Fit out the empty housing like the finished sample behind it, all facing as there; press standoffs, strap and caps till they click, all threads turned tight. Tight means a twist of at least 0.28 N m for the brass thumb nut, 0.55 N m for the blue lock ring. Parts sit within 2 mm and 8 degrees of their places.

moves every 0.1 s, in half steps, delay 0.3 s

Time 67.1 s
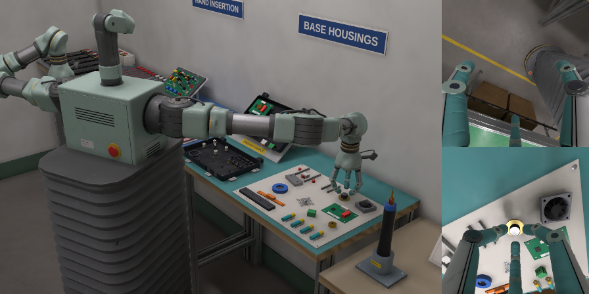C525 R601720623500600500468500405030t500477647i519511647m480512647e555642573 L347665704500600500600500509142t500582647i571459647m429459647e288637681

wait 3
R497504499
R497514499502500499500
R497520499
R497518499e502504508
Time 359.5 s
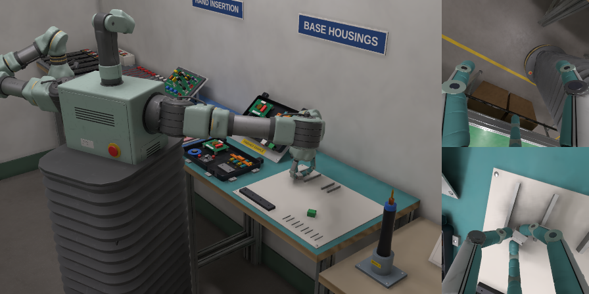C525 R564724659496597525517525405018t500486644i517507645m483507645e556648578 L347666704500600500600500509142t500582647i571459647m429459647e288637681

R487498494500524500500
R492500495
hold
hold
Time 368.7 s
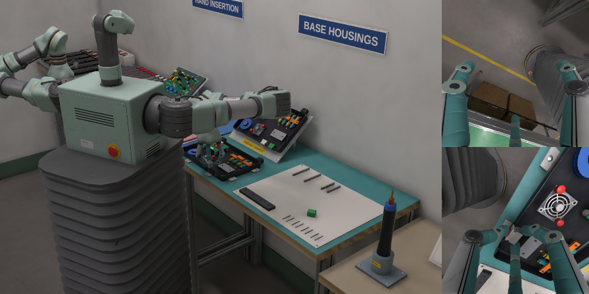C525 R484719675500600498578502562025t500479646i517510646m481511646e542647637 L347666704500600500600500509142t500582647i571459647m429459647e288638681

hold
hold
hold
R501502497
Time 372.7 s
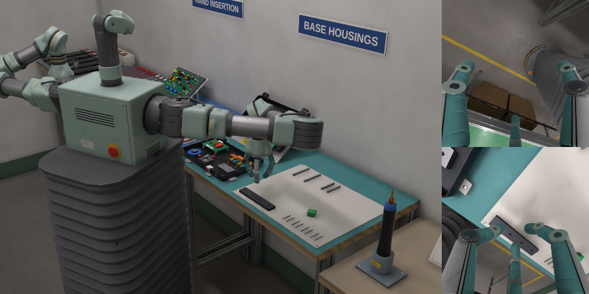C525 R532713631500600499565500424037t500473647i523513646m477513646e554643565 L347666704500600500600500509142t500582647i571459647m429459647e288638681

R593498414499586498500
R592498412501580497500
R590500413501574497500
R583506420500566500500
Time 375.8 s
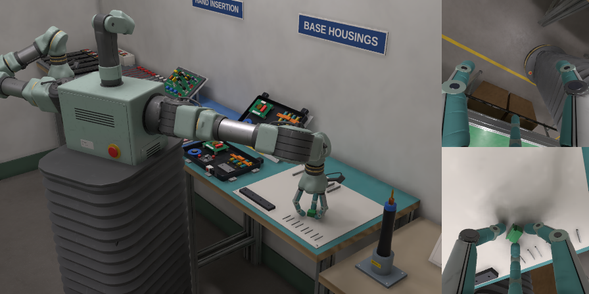C525 R568725597500600501459500409034t500475647i522512646m478513646e542637538 L347665704500600500600500509142t500582647i571459647m429459647e289638681

Rt500505500i496498500m504498500
Rt500502499i498498499m502498499
Rt500505497i494496496m506496496
Rt500508495i489493494m510494494
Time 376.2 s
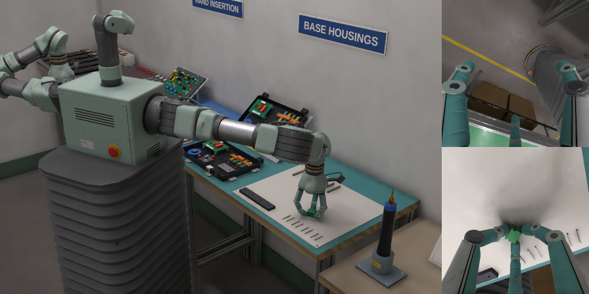C525 R568725597500600501459500409025t500480647i518511647m482511647e542637538 L347665704500600500600500509142t500582647i571459647m429459647e289638681

Rt500509496m510494495
R499496498
R499486498
R497472499500498500500
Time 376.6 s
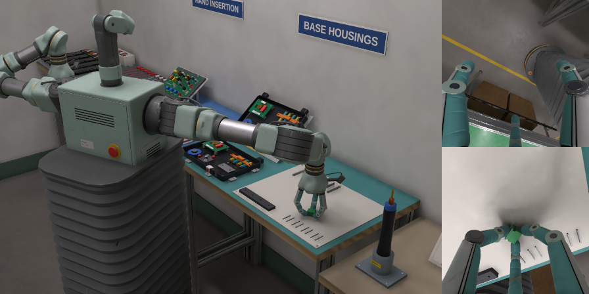C525 R568725597500600501459500409023t500481646i517510646m483510646e542637538 L347665704500600500600500509142t500582647i571459647m429459647e289638681

R491452505499488498500t500507497i492495496m508495497
R483438515499474498500t500506498i494496497m506496498
R457440537500456500500
R432454557500440500500
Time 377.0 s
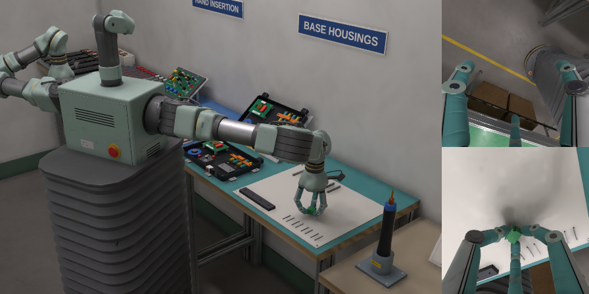C525 R568721597500600500461500408023t500481646i517510646m483510646e541636537 L347665704500600500600500509142t500582647i571459647m429459647e289638681

R413474576500424500500
R405490583500416500500
R403498584498410501500
R404498581500408500500
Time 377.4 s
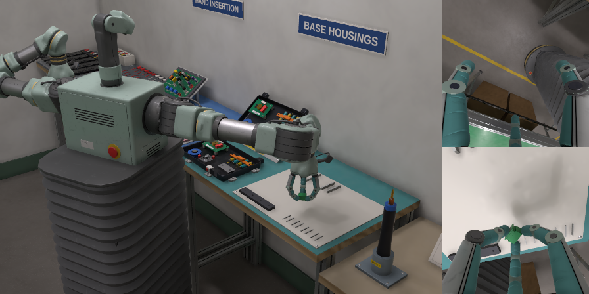C525 R555712609500600500503500400024t500480646i517510646m482510646e543636540 L347665704500600500600500509142t500582647i571459647m429459647e289638681

R407498579500406500500e538526591
R409498578500404500500e537520601
R411496577500404500500
R413498576500404500500
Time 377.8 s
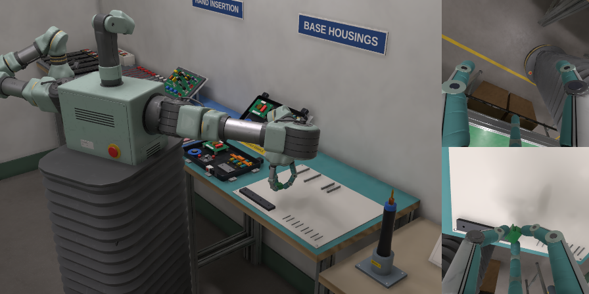C525 R538713624500600500559500420024t500480646i517510646m482510646e550641554 L347665704500600500600500509142t500582647i571459647m429459647e289637681

R410498575498406501500
R409498578500406500500
R406496580501406502500
R406498580501408502500
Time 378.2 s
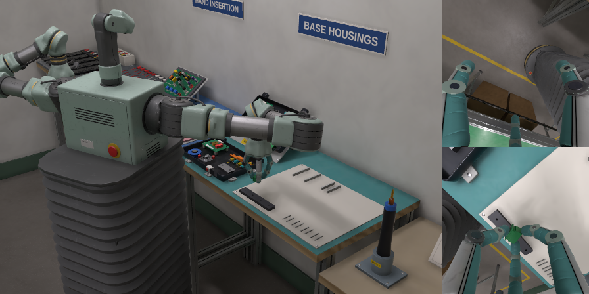C525 R523713637501600499593499462024t500480646i517510646m482510646e556644576 L347666704500600500600500509142t500582647i571459647m429459647e288637681

R405498583501412502500
R407500582500418500500
R413508573500432500500
R428518559500446500500i495495498m507496497
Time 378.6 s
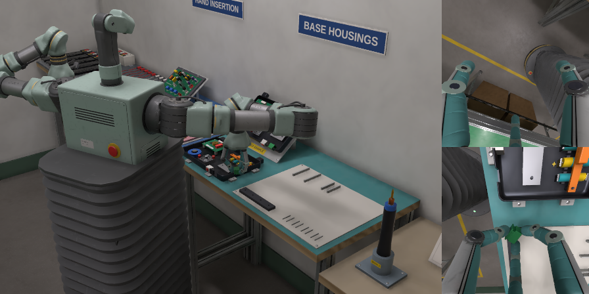C525 R503713654500600500596500528024t500480646i517510646m482510646e555646603 L347666704500600500600500509142t500582647i571459647m429459647e288637681

R454528537501466502500
R480530517501480502500
R495522503
hold
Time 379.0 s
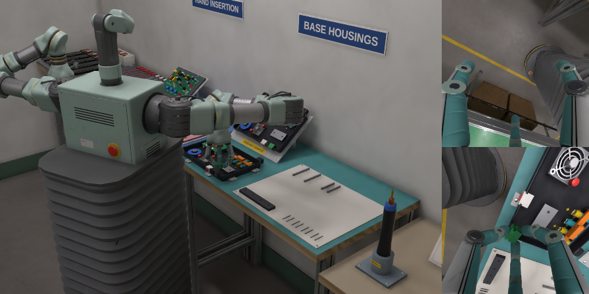C525 R492716665501600499583500556024t500480646i517510646m483511646e548647624 L347666704500600500600500509142t500582647i571459647m429459647e288637681

hold
hold
hold
hold
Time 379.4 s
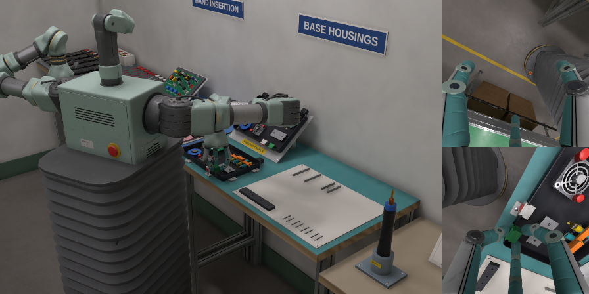C525 R491719665500600500581500559024t500480646i518510646m483511646e548649625 L347666704500600500600500509142t500582647i571459647m429459647e288637681

R502498496
R504498495
hold
Ri493496497m506495497
hold
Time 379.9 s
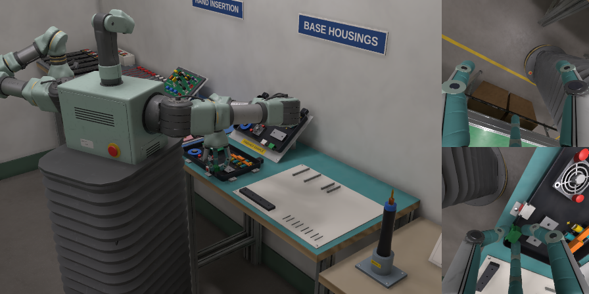C525 R491719665500600500581500559024t500480646i518510646m483511646e548649625 L347666704500600500600500509142t500582647i571459647m429459647e288637681

hold
R501498497499496498500
R502500499
R500502500501496497500
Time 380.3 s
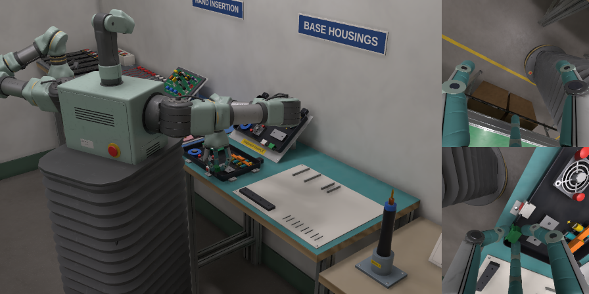C525 R491719665500600500581500559024t500480647i517510646m483510646e548649625 L347666704500600500600500509142t500582647i571459647m429459647e288637681

R502504499
R501506497i493495496m507495496
R501506497t500507497
hold
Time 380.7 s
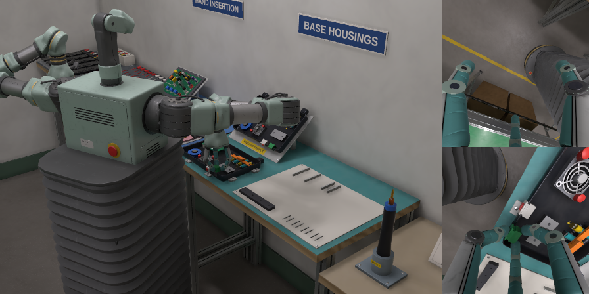C525 R491719665501600500580499561024t500480647i517510646m483510646e548649626 L347666704500600500600500509142t500582647i571459647m429459647e288637681

hold
hold
R501504497
R501508497
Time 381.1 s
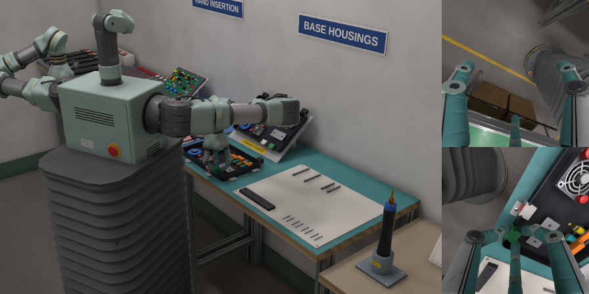C525 R491720665501600500580499561023t500480646i517510646m483510646e547650626 L347666704500600500600500509142t500582647i571459647m429459647e288637681

R501514497
R501514497
R501514497
R501512497
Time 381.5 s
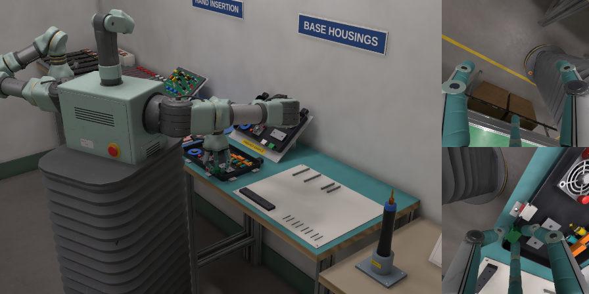C525 R491722665501600500580499561023t500480646i517510646m483510646e547651626 L347666704500600500600500509142t500582647i571459647m429459647e288637681

R501508497
hold
Rt500507497i493494497m508494496
Rt500508497i492493496m510493496
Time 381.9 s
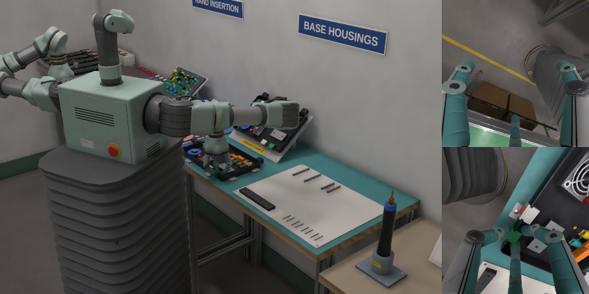C525 R491724665501600500580499561023t500481646i517510646m483510646e547652626 L347666704500600500600500509142t500582647i571459647m429459647e288637681

hold
Rt500506498i494495497m507495497
Rt500502499i498498499m502498499
Rt500499500i501501500m499500500
Rt500498500i502501500m498501500
Rt500497500i503502500m497502500
hold
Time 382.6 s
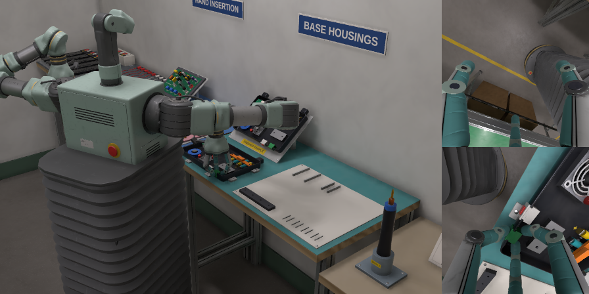C525 R491724665501600500580499561024t500480646i517510646m482510646e547652626 L347666704500600500600500509142t500582647i571459647m429459647e288637681

Rt500498500
Rt500498500
R501496497i501500500
R501486497m499500500
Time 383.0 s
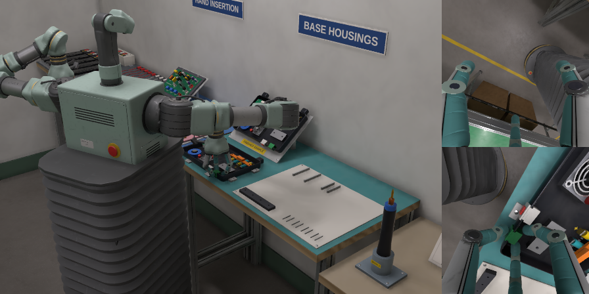C525 R491725665501600500580499561032t500477646i520512646m479512646e547652626 L347666704500600500600500509142t500582647i571459647m429459647e288637681

R501470497t500499500
R502448499500504500500
R507430496500508500500
R520412483500518500500
R538404466501526502500
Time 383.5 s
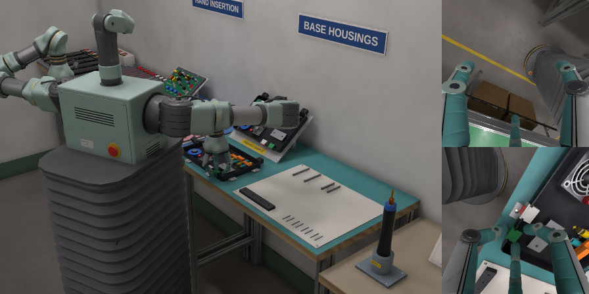C525 R492720665502600500580499560033t500475646i521512646m478512646e548649626 L347666704500600500600500509142t500582647i571459647m429459647e288637681

R565420445501534502500
R586448430501538502500
R599470420500540500500
R599480420500540500500
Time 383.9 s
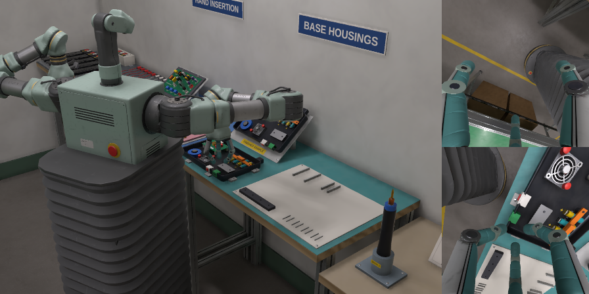C525 R496706662501600500587499550034t500475646i521512646m478512646e552640616 L347666704500600500600500509142t500582647i571459647m429459647e288637681

R592484424500534500500
R581488433498528501500
R561490450500518500500
R542492465500512500500
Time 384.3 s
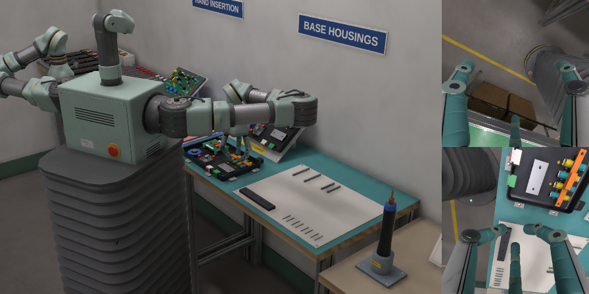C525 R514700648500600500596499527034t500475646i521512646m478512646e557637589 L347665704500600500600500509142t500582647i571459647m429459647e288637681

R522494482
hold
R501498497
hold
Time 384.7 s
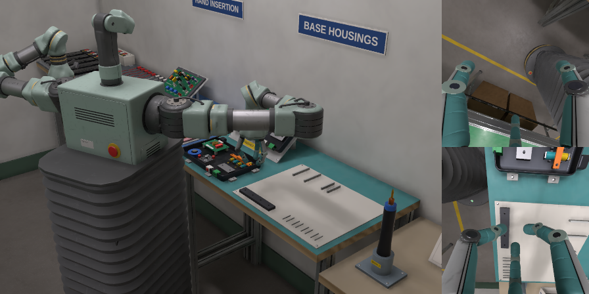C525 R525698638500600500599500515034t500475646i521512646m478512646e556637575 L347666704500600500600500509142t500582647i571459647m429459647e288637681

hold
hold
hold
R497498499
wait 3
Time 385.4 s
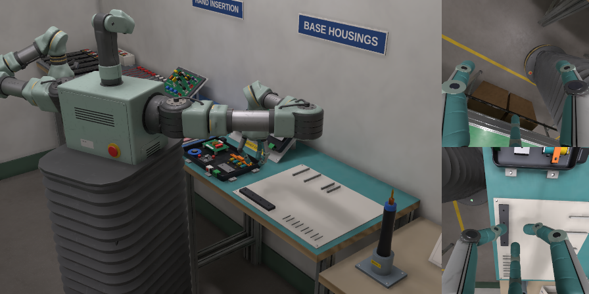C525 R525698638500600500599500515034t500475646i521512646m478512646e556637575 L347666704500600500600500509142t500582647i571459647m429459647e288637681

hold
hold
hold
hold
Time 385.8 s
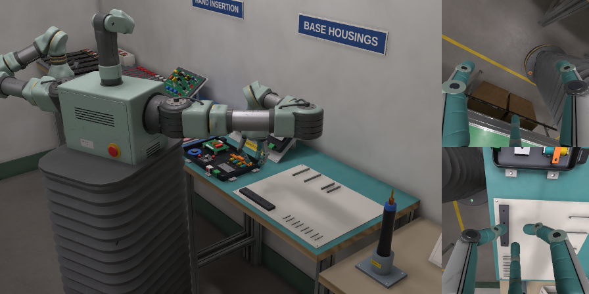C525 R525698638500600500599500515034t500475646i521512646m478512646e556637575 L347666704500600500600500509142t500582647i571459647m429459647e288637681

hold
hold
hold
hold
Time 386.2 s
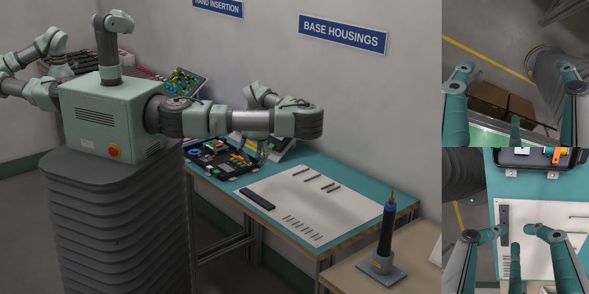C525 R525698638500600500599500515034t500475646i521512646m478512646e556637575 L347666704500600500600500509142t500582647i571459647m429459647e288637681

hold
hold
hold
hold
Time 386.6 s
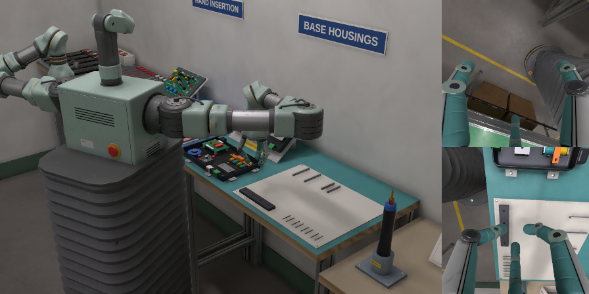C525 R525698638500600500599500515034t500475646i521512646m478512646e556637575 L347666704500600500600500509142t500582647i571459647m429459647e288637681

done
